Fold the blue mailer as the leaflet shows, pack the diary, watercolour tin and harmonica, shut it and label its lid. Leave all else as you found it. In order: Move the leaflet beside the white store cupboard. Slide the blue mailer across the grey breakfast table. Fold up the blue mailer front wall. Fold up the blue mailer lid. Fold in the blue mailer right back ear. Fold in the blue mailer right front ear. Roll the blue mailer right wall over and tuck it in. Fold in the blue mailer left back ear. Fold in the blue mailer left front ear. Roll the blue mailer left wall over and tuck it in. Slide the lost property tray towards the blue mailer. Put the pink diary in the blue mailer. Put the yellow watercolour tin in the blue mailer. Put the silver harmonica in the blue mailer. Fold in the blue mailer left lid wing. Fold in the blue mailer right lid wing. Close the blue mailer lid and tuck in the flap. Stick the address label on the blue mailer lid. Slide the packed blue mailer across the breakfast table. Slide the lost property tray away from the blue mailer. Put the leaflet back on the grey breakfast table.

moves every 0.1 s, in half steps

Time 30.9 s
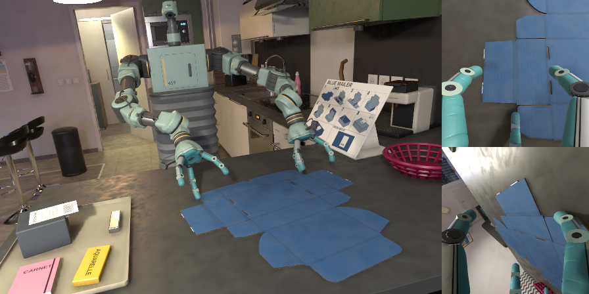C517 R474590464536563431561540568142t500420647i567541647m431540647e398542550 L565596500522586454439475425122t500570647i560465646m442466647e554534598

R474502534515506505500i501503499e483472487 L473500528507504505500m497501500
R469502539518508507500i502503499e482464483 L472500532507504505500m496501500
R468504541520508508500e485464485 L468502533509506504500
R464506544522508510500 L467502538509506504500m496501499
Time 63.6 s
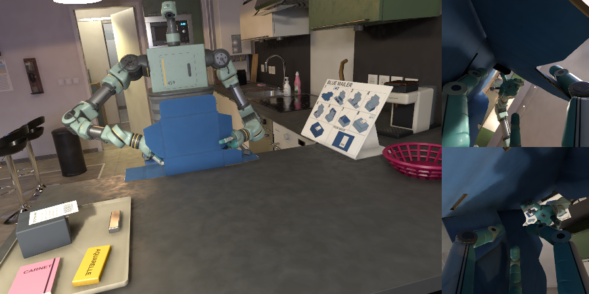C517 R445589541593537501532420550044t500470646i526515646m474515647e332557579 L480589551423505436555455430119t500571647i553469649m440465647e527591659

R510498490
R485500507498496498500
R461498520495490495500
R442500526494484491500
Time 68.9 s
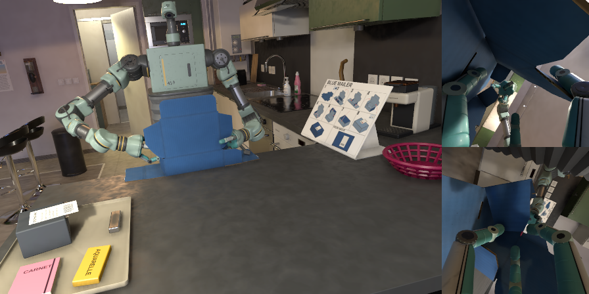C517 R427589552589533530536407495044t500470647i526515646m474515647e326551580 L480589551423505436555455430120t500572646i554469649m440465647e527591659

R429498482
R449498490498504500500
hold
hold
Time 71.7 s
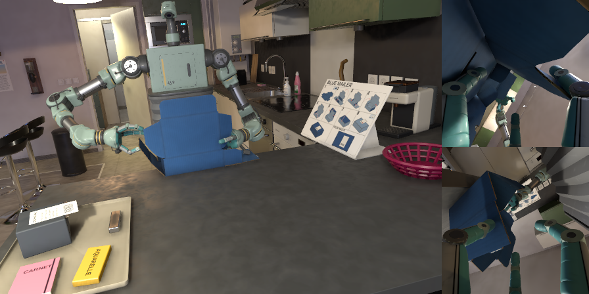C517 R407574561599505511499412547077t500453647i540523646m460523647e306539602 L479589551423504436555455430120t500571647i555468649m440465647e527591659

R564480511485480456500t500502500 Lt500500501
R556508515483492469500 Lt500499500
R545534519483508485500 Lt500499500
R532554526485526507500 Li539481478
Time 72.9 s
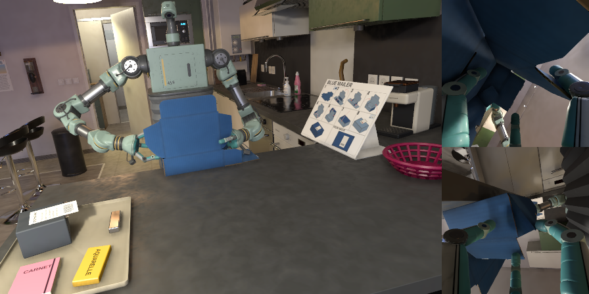C517 R421589564598519502511436576077t500454646i540524646m460524646e312551602 L479589551423505436555455430120t500571647i555469649m440465647e527591659

R517484474461498500500
R518486480470498512500i500499500
R519488486479498527500
R518490490490500539500m499499500
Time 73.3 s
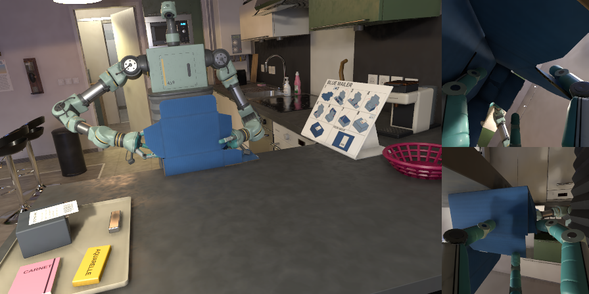C517 R424587560596528500515451586077t500454646i541524646m461523646e312549598 L479589551423505436555455430120t500571647i555469649m440465647e527591659

R517492492496500542500
R515496495499500543500i499498500m498499501
R514498497501500543500e515428427
R512498498501500543500e521444436
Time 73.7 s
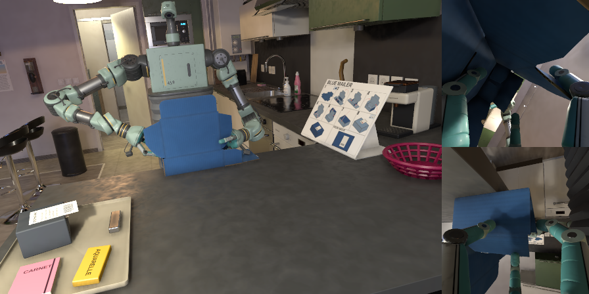C517 R426587560586551500526457587078t500454646i541524646m459523647e313536586 L479589551423505436555455430120t500571647i555469649m440465647e527591659

R514500497502500547500e531466441
R516502497501500553500e544484438 Li540480479
R515502495498502551500e550490436
R511500496499504535500i498498500
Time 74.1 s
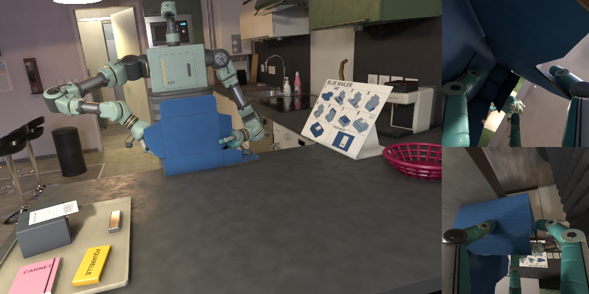C517 R427588560568574500537466587078t500453646i541524646m459523647e319531575 L479589551423505436555455430120t500571647i555468649m440465647e527591659

R505500497m501500500
hold
hold
hold
R506504501500500520500t500507500i500499500m506497500
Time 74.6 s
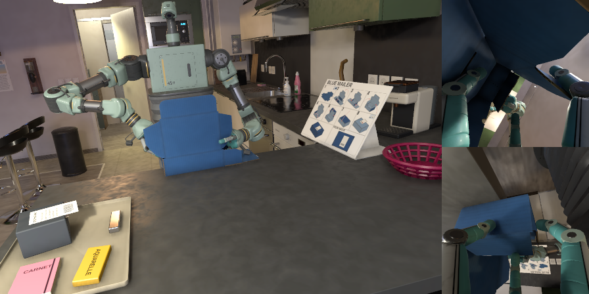C517 R427588559565576499539467586078t500453646i541524646m459524647e322531573 L479589551423505436555455430120t500571647i555468649m440465647e527591659

R511506502500500539500t500512500i500499500m511494500
R515506503500502551500i501500500
R515506505501504553500t500505499i491495499m506496498
R514508507501504553500i489494499m502498499
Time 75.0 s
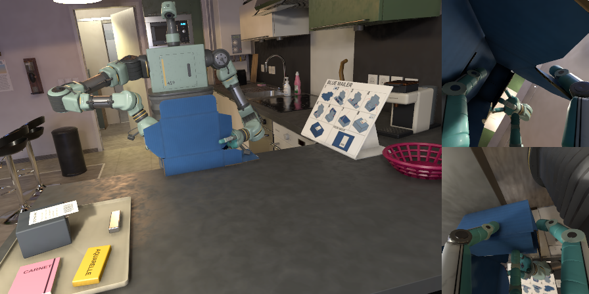C517 R428589559544590499547478585068t500460647i541524646m466520647e333529562 L480589551423505436555455430120t500571647i555468649m440465647e527591659

R512508508503504553500i490494499m500499499
R511510506503504553500t500509498i490494498m505498499
R511512504502506551500t500510499m508498499e614468441 Li541480479
R506520507502508540500t500510498i491495498m509497498e596478460 Li541480479
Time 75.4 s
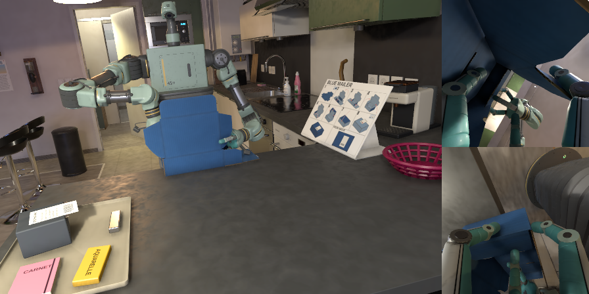C517 R428592560514599499554493584059t500463646i533519645m467518646e352524550 L480589551423505436555455430120t500571647i555468649m440465647e527591659

R502528510502508530500t500511498i491495498m509496498e568494476 Li541480478
R497540513502496518500t500512497i490494498m509495498 Li540481478
R494546511502482508500t500512497i491493498m509495498
R492538510500466502500t500513497i491493498m509495498
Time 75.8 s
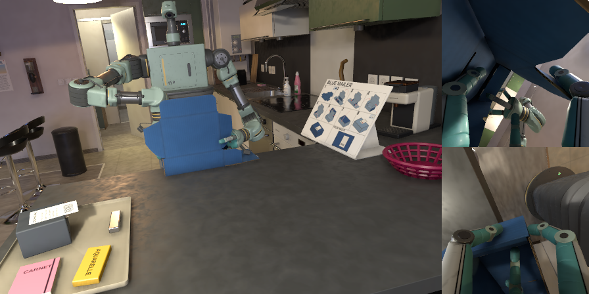C517 R427597561500600499555501584045t500468645i526515644m474514644e360524547 L480589551423504436555455430120t500571647i556468649m440465647e527591659

R491526508502456500500t500512497i492493498m508495498
R491514506502448500500t500512497i493493498m507496498 Lt500500501i539481479
R491508506502448500500t500509498i496493499m505498500
R494506501502452500500t500505499i502494500m500502501
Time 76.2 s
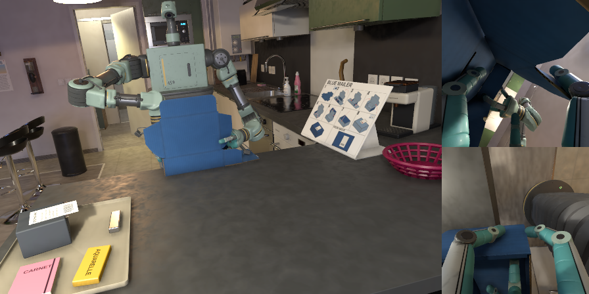C517 R425600562500600499530501595036t500472645i521515644m477511644e359523547 L480589551423504436555455430121t500572647i556468649m440465647e527591659

R497504495502462500500t500502500i506495501m496504502
R506504480t500500501i503502501m498504501
R514502470502492500500t500501501i499504501m502501500
R515502472i499504501m502500500 Lt500498500i538481479
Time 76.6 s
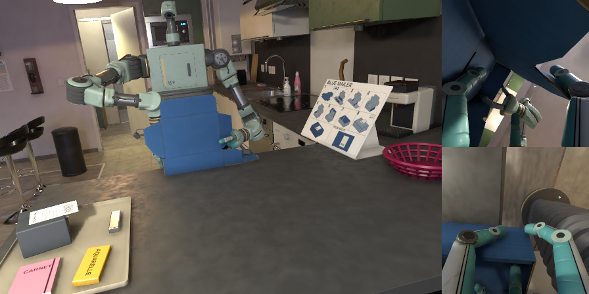C517 R424600559500600500515500599040t500474645i525513645m474516645e359521547 L480589551423504436555455430121t500572647i556468649m440465647e527591659

Rt500499501i501502501m501499500
R511500492m500499501
Rt500497502i502501501
Rt500497501m500499500
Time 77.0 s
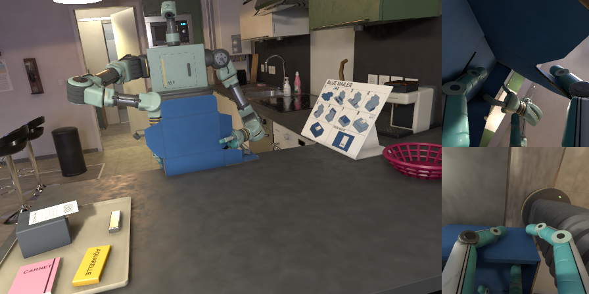C517 R425600558499600500516500599041t500475645i526515646m474517646e359521547 L480589551423504436556454431120t500572647i555469649m440465647e527591659

Rt500498501i500500499m502498500 Lt500498500
R509502496500502498500t500507497i488493495m513491495
R509504494500508498500t500515494i479488490m522486490
R511506494500512498500
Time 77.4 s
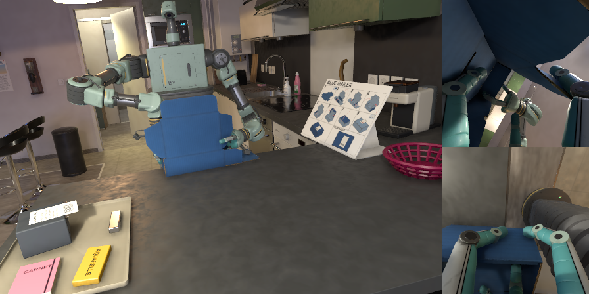C517 R425601557500600500518500598030t500478644i518509642m478515645e359522547 L480589551423504436556455430120t500571646i555469649m440465647e527591659

R509504496500512498500t500515494i485492493m521486489
R509506496500508500500t500514494m521484489 Li540479479
R507506496500506500500t500515494i486496494 Lt500498501
R507506496i486497494m521482488
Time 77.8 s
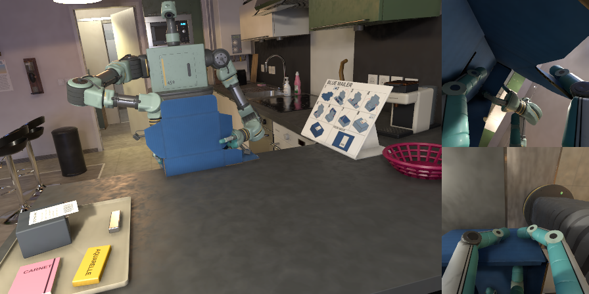C517 R425601556500600500525500597024t500481643i515504641m481518644e359522547 L480589551423504436556454430120t500572646i555469649m440465647e527591659

R505506497t500515493i485497493m521480487
R505508497i484497492m522479486
R504508497t500515492i483496491m522478485
hold
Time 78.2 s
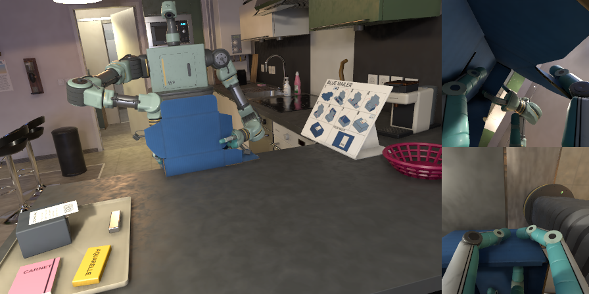C517 R425601556500600500526500597022t500482643i513503641m482518644e358523548 L480589551423504436556455430120t500572647i555468649m440465647e527591659

Rt500516492i483496490m523477484
R502506498t500517491i482497490m524476483
hold
Rt500517491i482497490m522477484
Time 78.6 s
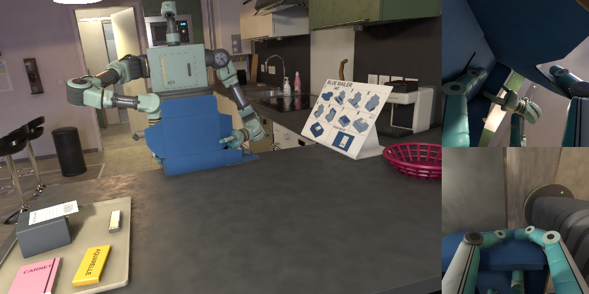C517 R424601556500600500526500597013t500486642i510501639m487514642e358523548 L480589551423504436556455430120t500571647i555468649m440465647e527591659

Rt500519490i480496488m521477483
Rt500518491i481495489m518482487
R506500501t500518490i480495488m519481485
Rt500519489i479494486m521480483
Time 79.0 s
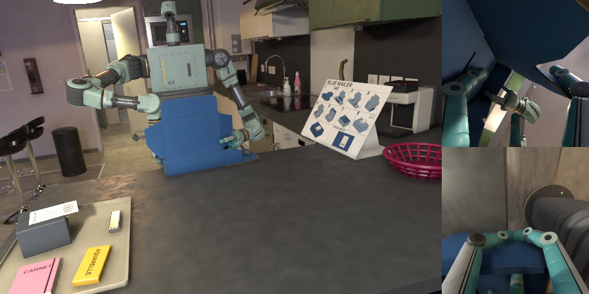C517 R424602556500600500526500597005t500490642i507499639m491510642e358523548 L480589551423504436556455430120t500571647i555468649m440465647e527591659

Rt500521487i478493484m524479480
Rt500522486i477493483
Rt500519488i481493486m522481483
R506502501t500508496i491497495m509491494
R506500501t500499500i501500500m500500499
Rt500498500i502501500m499500500
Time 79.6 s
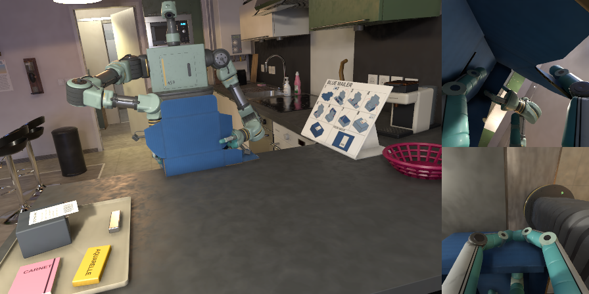C517 R424601556500600500526500597007t500489643i507499639m490511642e358523548 L480589551423504436556455430120t500571647i555468649m440465647e527591659

R506498501t500497500i502502500m498501500
Rt500497500i503502500m497501500 Li540479478
R506494501t500485502i514511504m487505502
R506476499t500480503i519516506m484505503
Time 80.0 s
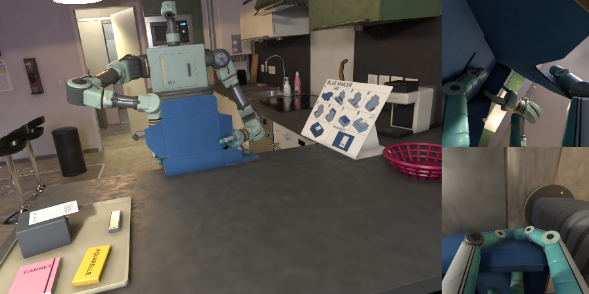C517 R424601556500600500525500597018t500482643i513502640m485514643e358523548 L480589551423504436556455430120t500571647i555468649m440465647e527591659

R505454497t500479503i517515506m488503503
R505432495t500492502i509508504e501452494 Li540480478
R507422494t500500501i503503502e498442492
R516424488m499500501
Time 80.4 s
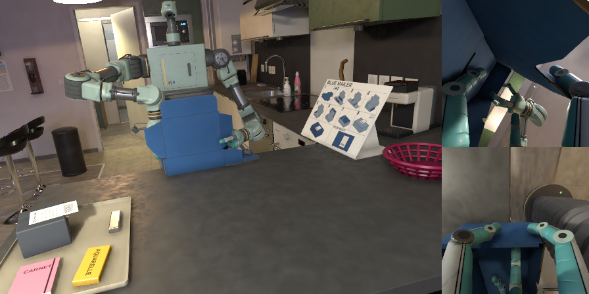C517 R425591555500600500525500597050t500466646i529516646m473516646e358515547 L480589551423504436556455430120t500571647i555468649m440465647e527591659

R527440480
R534466479
R532494479
R520514488 Li541480478
